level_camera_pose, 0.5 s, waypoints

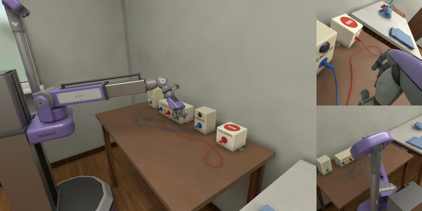R 112 422 936, 13 99 8, 50 0 -87, 27, tips 16 16 107, 16 80 107, 6 36 87, -8 32 78, -18 33 69. Base. Camera 549, -2 34 94, 100 5 0
R528605484513599508550500413027t500500500i500500500m500500500r500500500l500500500 B500500500

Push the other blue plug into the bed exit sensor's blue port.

Rt500499500i500499499l500500501
